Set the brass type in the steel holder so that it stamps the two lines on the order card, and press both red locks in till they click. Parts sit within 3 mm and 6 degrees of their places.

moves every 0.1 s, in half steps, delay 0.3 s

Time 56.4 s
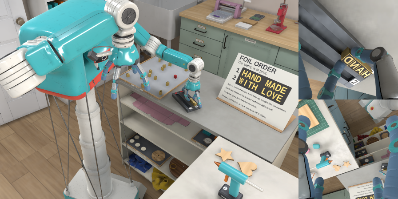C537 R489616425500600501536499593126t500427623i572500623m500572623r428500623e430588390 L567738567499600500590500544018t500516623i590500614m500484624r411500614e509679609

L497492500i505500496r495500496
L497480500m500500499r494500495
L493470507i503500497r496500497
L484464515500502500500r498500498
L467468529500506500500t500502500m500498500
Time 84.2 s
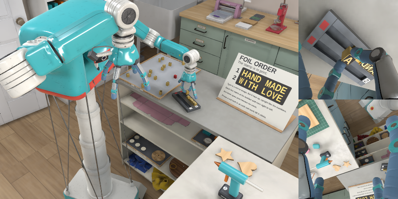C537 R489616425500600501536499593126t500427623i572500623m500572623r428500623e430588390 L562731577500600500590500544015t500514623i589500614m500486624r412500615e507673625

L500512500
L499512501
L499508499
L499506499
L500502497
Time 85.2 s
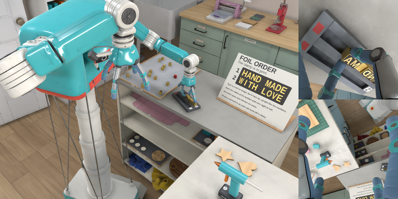C537 R489616425500600501536499593126t500427623i572500623m500572623r428500623e430588390 L562737576500600500590500544015t500514623i589500614m500486624r412500615e507675623

hold
Lt500498499m500502499r498500498
Lt500499500m500501500r499500500
Lt500502500m500498500
Lt500503500m500497500
Lt500504500m500496500
Lt500502500i501500499m500497500
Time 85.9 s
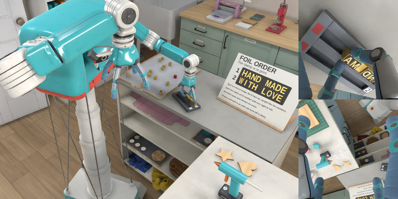C537 R489616425500600501536499593126t500427623i572500623m500572623r428500623e430588390 L562738576500600500590500544016t500514623i589500614m500485624r412500616e507675622

Li504500497r495500497
Li505500496m500500499r494500495
L499492501i505500496r494500495
L499480501i503500497
L493468507500506500500i502500498
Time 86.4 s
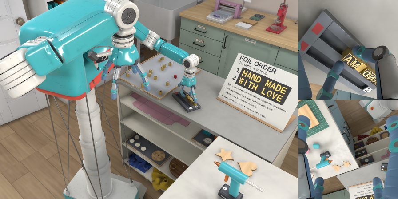C537 R489616425500600501536499593126t500427623i572500623m500572623r428500623e430588390 L562738576500600500590500544023t500518623i592500612m500481624r409500613e507675622

L484462518500514500500r497500497
L472468538500520500500t500502500m500498500r497500497
L458478557500524500500i501500499
L446488571500528500500r498500498
L438494582500530500500
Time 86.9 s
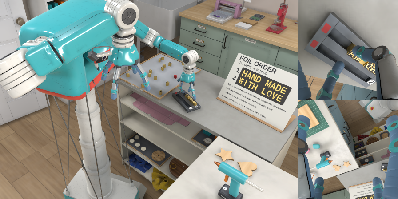C537 R489616425500600501536499593126t500427623i572500623m500572623r428500623e430588390 L560731579500600500593500537022t500518623i595500609m500482623r406500611e506673626

L435496588500532500500e436466581
L433496589500534500500r498500498
L433496589500534500500
L433496589500536500500
L433498589500536500500r498500498
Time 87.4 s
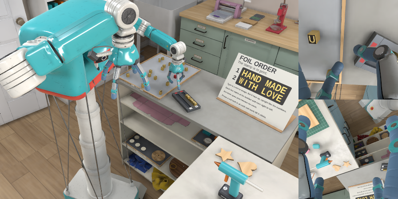C537 R489616425500600501536499593126t500427623i572500623m500572623r428500623e430588390 L544729600500600500599500510026t500520623i596500608m500480623r407500612e493666646

L433498589500534500500
L433498589500534500500r498500498
L433496589500534500500r498500498
L439498584500532500500
L446502574501528499500
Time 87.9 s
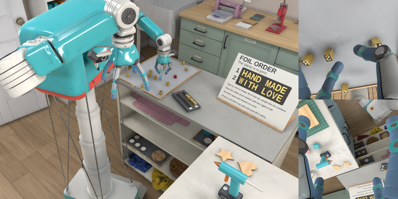C537 R489616425500600501536499593126t500427623i572500623m500572623r428500623e430588390 L526729624500600500597500477026t500520623i596500608m500480623r409500613e476647664

L455508560501526499500r496500497
L465512545500522500500
L477514531500516500500
L487514515r497500497
L494508506r497500497
